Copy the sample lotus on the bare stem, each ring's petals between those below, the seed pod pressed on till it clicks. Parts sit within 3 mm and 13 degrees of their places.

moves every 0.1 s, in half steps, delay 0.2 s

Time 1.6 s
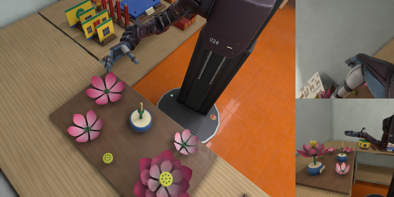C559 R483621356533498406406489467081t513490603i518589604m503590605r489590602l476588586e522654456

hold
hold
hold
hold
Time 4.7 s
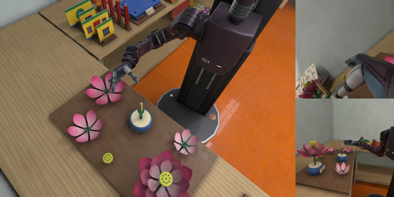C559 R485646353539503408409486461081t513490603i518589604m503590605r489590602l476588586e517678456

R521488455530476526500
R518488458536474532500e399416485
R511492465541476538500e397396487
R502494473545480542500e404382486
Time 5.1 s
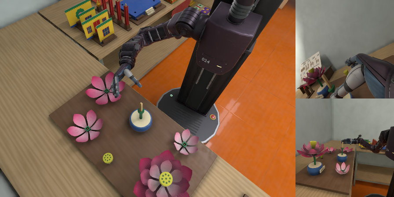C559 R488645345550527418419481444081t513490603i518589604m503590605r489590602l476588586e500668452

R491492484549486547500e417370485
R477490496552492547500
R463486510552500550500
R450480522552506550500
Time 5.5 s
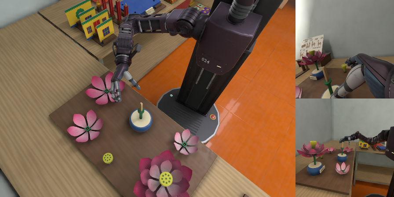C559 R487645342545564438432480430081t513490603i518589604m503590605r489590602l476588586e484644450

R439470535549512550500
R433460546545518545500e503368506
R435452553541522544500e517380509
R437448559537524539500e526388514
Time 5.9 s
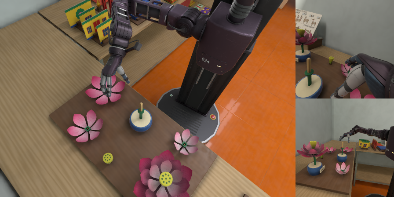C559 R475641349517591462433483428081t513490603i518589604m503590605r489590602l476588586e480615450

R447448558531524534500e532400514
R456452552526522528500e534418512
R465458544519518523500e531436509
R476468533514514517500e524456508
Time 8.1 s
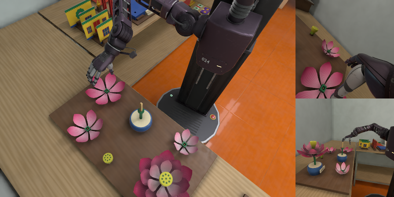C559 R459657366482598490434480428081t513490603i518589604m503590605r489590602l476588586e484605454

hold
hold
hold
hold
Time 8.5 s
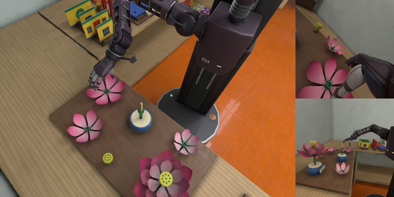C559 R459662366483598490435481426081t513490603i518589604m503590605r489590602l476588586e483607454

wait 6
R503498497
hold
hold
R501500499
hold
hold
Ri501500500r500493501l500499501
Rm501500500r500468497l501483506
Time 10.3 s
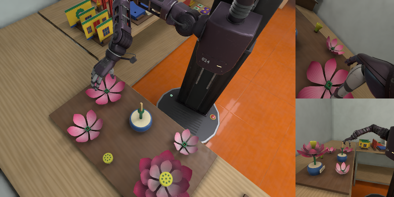C559 R459662366483598490435481426081t513490603i519589604m505590605r491539582l481546586e483607454

Rr500499493l500500484
Rr500500495l500501495
R500506500501500499500t500511501i500486501m500488500
R497516503503500494500t500512501i500485501
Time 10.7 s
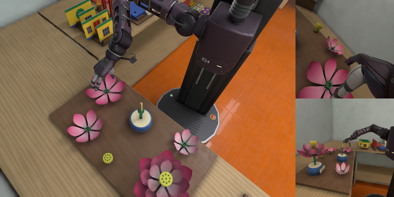C559 R459662366483598490435481426081t513489603i520589604m505590605r491533558l482533552e483607454

R497524503506500489500t500512501i500487500m500488500
R497528503509500486500t500511500i500490500m500488500
R497530500510500485500t500513500i500488500m500488500
R499532499510500485500t500513500i500488500m500488500
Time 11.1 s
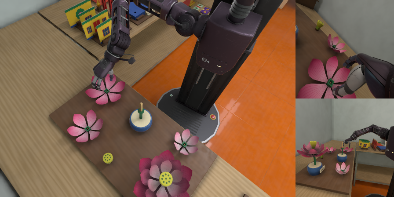C559 R459666367489599494434488426059t513503605i520573605m505575605r491533556l482533550e482608453

R500532497508500485500t500511500i500490500m500488500
R501538499506500489500t500509500m500495500
R501538499504500493500t500503500m500495500
R501538499t500503500
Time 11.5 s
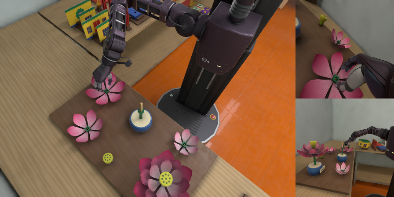C559 R459672367499600499433498425031t513517605i520560606m505561605r491533556l482533550e480615451

R501530499t500505499i500496499m500495499l501500499
R501518499t500501500i500499500m500499500
R501508499t500501500
Rt500499500i500502500
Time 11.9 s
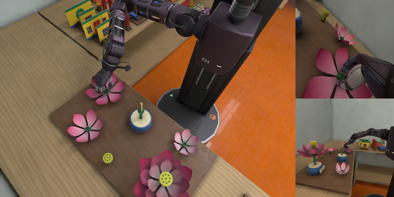C559 R459679367500600500433500425024t513521604i520557605m505558605r492533556l482533550e480619450

hold
Rt500498500i500503500
hold
Rt500503500i500498500m500495500
hold
Rt500504500i500497500
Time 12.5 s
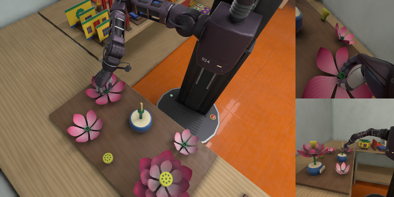C559 R459679367500600500433500425025t513521604i520558605m505558605r492533555l482533550e480619450

Rt500504500i500497500m500495500
Ri500497500m500495500
Rt500498500i500497500m501500500
Rt500498500i500497500m500501499
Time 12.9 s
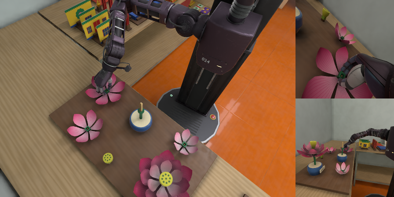C559 R459679367500600500433500425017t513524604i520555605m505553605r492533555l482533550e480619450

Ri500497500
Rt500501500i500501500m500499500
Rt501506499i500500499m500497500r500501499
Rt501510498i500498499m500495499r500500498l500500498
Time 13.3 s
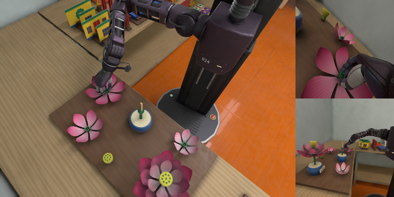C559 R459679367500600500433500425018t512523604i520552605m505553605r492533555l482533550e480619450

Rt501511497i500496499m499495498r500500497
hold
Ri499496499m500495498r500500498l501500498
Rr500500498
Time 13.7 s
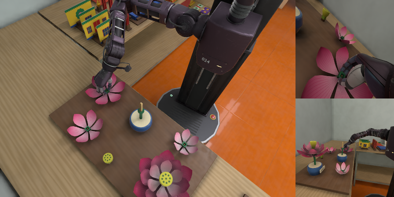C559 R459679367500600500433500425015t513525604i520553605m505552605r492533553l482533548e480619450

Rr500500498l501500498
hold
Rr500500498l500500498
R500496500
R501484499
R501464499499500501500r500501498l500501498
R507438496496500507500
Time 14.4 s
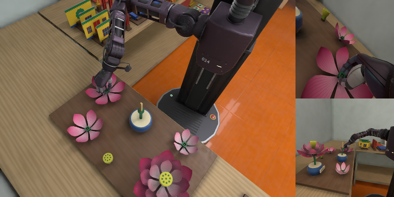C559 R459679367500600500433500425015t513525604i520552605m506552605r492533550l482533545e480619451

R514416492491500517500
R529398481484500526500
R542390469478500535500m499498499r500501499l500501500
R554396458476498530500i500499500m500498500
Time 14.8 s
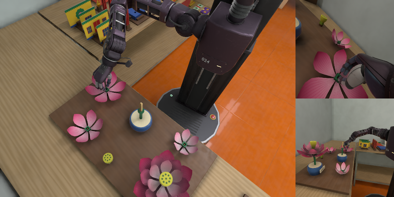C559 R460666366493600496434492426004t513532602i519549604m505548604r492534548l482534543e481611452

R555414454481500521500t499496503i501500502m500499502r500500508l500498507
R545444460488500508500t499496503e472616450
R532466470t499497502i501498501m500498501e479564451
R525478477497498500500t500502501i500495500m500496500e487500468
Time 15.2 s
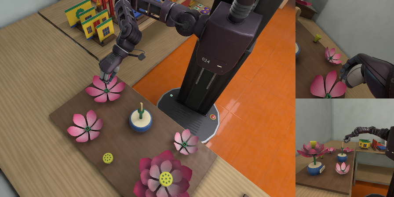C559 R469647358475595483437471428003t513532603i520549605m505546604r492534551l482534546e478625447

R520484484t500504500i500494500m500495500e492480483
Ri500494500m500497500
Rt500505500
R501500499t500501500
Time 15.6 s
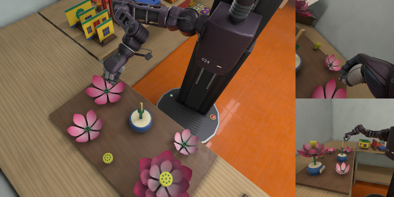C559 R473643354475595481437469428000t513533604i520545606m505543605r492534556l482533550e476624442

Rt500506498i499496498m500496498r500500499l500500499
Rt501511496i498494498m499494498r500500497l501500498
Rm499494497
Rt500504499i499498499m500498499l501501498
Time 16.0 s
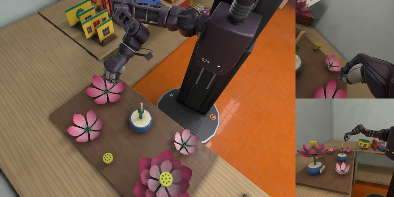C559 R473643354476595481437469428000t513534604i520541605m506542605r492534555l482533550e476624443

R496500504504492502500t500502499i499499499m500500499
R481502518510474505500t500496500i500506501m501507501r500500501l500500501
R469504529514456506500t500489500i501514501m501514500
R468506533517446509500t501486500i501518500m500516500r500500502
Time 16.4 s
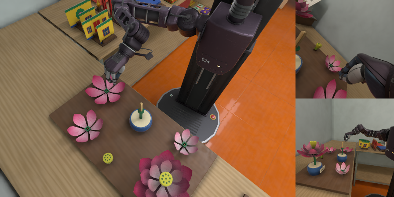C559 R472644355476595481440470426000t512534604i519540605m505542605r492534553l483533547e478622446

R472510529517442509500i500515499l500500502
R475512523517444506500i500509499r500500502
R475514520517446506500t500498500
R478516518515446508500
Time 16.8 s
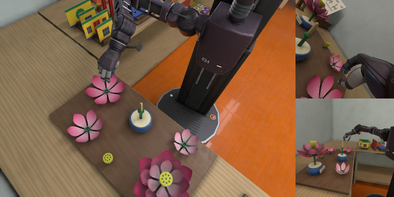C559 R467645360477596484467476409021t513522604i520555605m506556605r492534554l482533549e483613456

R481520515515446508500
R483522514517444506500
R486528511517442506500
R488530508517438506500
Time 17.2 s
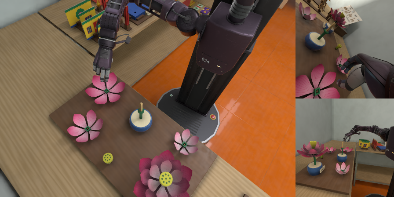C559 R462649365479597486506487401026t513520604i520559605m505558605r492534556l482533550e484612457

R491534508515438505500
R493540507515438505500
R494542505515444505500
R497540503514454503500
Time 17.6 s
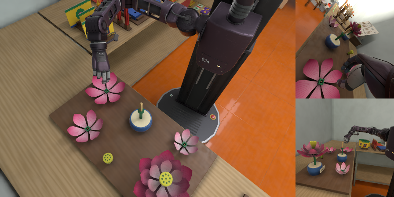C559 R460655367481597488545498411026t513520604i520559605m505558605r492534556l482533550e480618451

R500532500511468503500
R501518499506482503500
hold
hold
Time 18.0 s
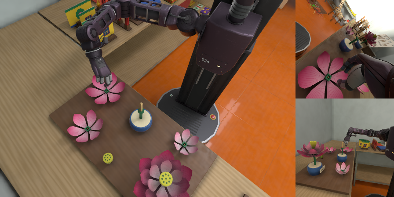C559 R459662367482598491568505427026t513520604i520559605m505558605r492534556l482533550e477624445

hold
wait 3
R500520500507502488500
R499542499513502476500
R497560497515502472500
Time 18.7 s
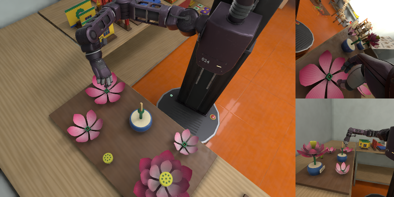C559 R459663367482598491569506428026t513520604i520559605m505558605r492534556l482533550e477624445

R497562497513500476500e491528464
R501554499508500485500e494516476
R501542499e496506487
R503526500
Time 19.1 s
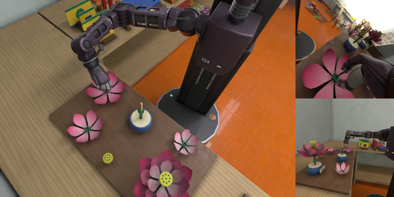C559 R458674367499600500569501428026t513520604i520559605m505558605r492534556l482533550e475630438

R501514501
R501506501501500501500
hold
R501502499
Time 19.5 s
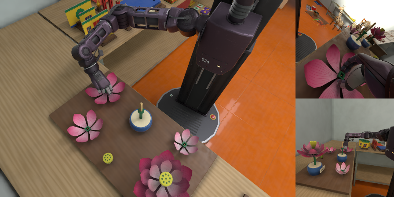C559 R459678367500600500569500428026t513520604i520559605m505558605r492534556l482533550e475631438

hold
Rt500499500
Rt500505500i500496500m500496500
hold
Rm500496500
Rt500504500i500496500m500496500
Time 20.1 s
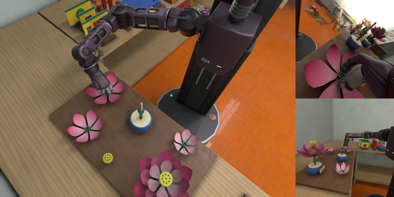C559 R459679367500600501569500428023t513522604i520557605m505557605r492534556l482533550e475631437

Rt500504500i500496500m500496500
Rt500499500i500496500m500501500
Rt500503500i500499500m500499500
Rt501507498i499498499m500497499r500500498l500500499
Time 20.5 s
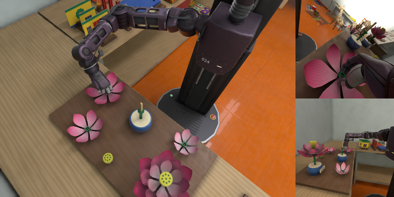C559 R459679367500600501569500428016t513524605i520553605m505553605r492534556l482533550e475631437

Rt501512496i499497498m500495498l500500498
Rr500500497
Rt501511497i500494499m500494498l501500498
Rr499500498l501500498
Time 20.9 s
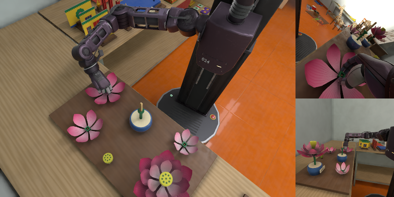C559 R459679367500600501569501428015t513526604i520554605m506553605r492534554l482533549e475631437

Rt500510498r499500498
Rr500500498l500500498
hold
Ri499495498r500500498l500500498
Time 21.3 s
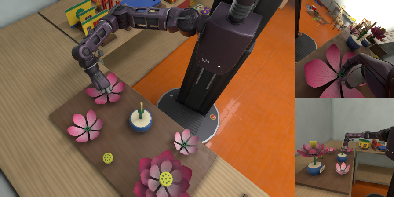C559 R459679367500600501569500428014t513526605i520553605m506553605r492534551l483533546e475631437

R501490501
R503476500
R504452499497500503500t501511497r500501498l500501498
R509428495494500511500
R519408488487498521500
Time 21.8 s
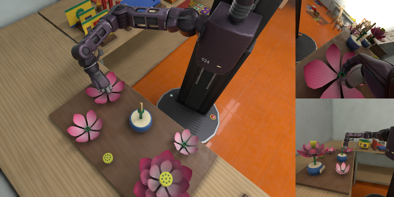C559 R459676368500600501569500428015t513526605i520552605m506553605r492534550l482533545e475630438

R533392477481496532500
R548390463476496533500r500501499l500501499
R561394451478496526500
R573408437483496514500
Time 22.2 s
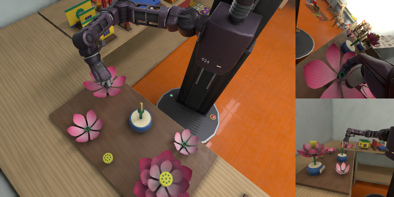C559 R462658364484598491570505428015t513526605i520552605m506553605r492535548l482534543e476624442

R579422429489494500500e481500439
R583436422498494489500e479492419
R585446418508494479500e479478399
R583458419518496475500
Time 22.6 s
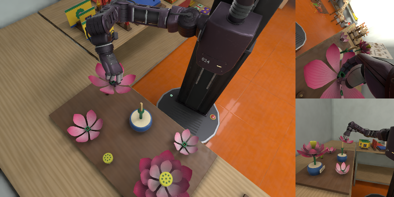C559 R475641352477596481571503430015t513526605i520552605m506553605r492536547l482535542e473623432

R577470425525496474500
R567480434523498478500e503448412
R558488445519498482500t502511497i499496499r499501500e506448437
R545494458512500489500e507462455
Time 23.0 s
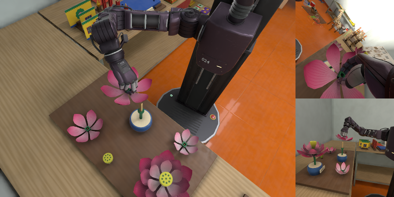C559 R491634337494600493574500432015t513526605i520552605m506553605r492536547l482535542e472616412

R536502469e505478468
R525504480501500499500e503492483
Re502496493
R504500499
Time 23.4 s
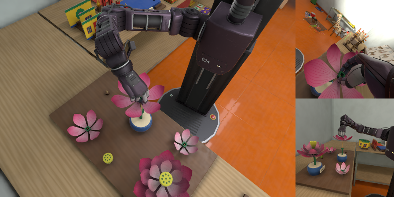C559 R499633329500600500574500432015t513526605i520553605m506553605r491536547l482535542e473611404

hold
hold
hold
hold
